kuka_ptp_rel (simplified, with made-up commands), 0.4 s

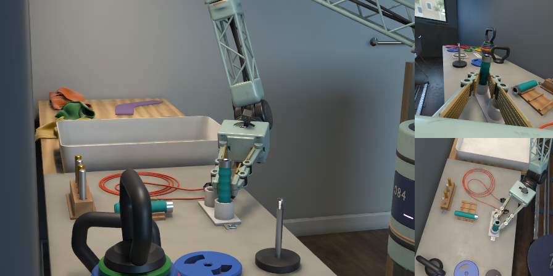R joints 37 62 136 -92 -73 -17, 589 -13 78, 48 84 -26, 87 -50 -1, 27. Torso joints 152. Camera 999 1249 494, -27 -94 -23, -96 27 2

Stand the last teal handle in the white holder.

PTP_REL {A1 0.03, A2 0.05, A3 -0.07, A4 -0.04, A5 0.00, A6 0.03}
GRIP(42.1)
